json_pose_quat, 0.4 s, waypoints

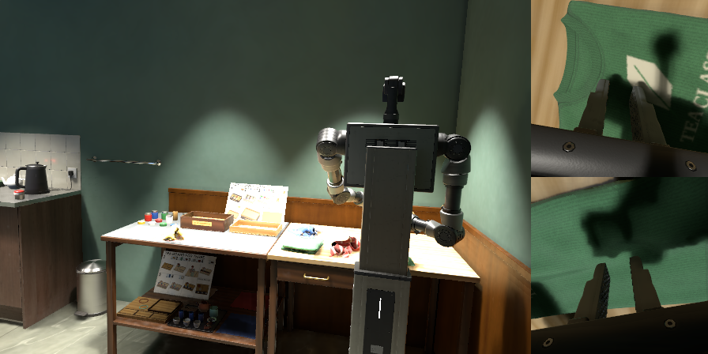R 360 -82 852, 18 12 -98, -98 -1 -18, 23. L 619 -46 858, 41 -26 -88, -91 -8 -40, 24. Base. Camera -1613 79 1423, 96 27 -12, 27 -96 3
{"right": {"position": [0.360, -0.082, 0.852], "rotation": [0.104, -0.709, 0.697, -0.023], "gripper": 0.023}, "left": {"position": [0.619, -0.046, 0.858], "rotation": [0.053, -0.693, 0.676, -0.244], "gripper": 0.024}, "base": [0.000, 0.000, 0.000]}

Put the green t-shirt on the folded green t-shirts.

{"right": {"position": [0.411, -0.121, 0.877], "rotation": [0.103, -0.709, 0.698, -0.003], "gripper": 0.049}, "left": {"position": [0.573, -0.003, 0.878], "rotation": [-0.031, -0.697, 0.684, -0.214], "gripper": 0.050}, "base": [0.000, 0.000, 0.001]}
